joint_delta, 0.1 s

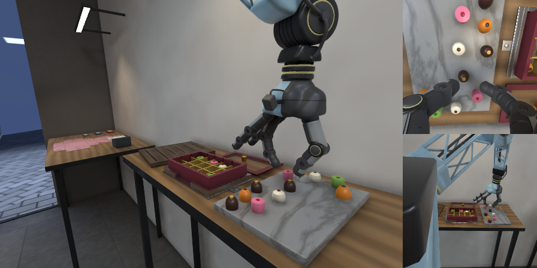R joints 58 52 25 81 -19 55 -113, 642 -503 80, 0 10 -100, 12 99 10, 34, tips 0 -30 176, 30 124 157, 0 27 179, -30 124 157. Torso joints 569. Camera 220 -690 232, 66 73 -18, 73 -68 -6

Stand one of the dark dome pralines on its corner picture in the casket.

R501509497492497496497500t500500500i500500500m500499500r500500500
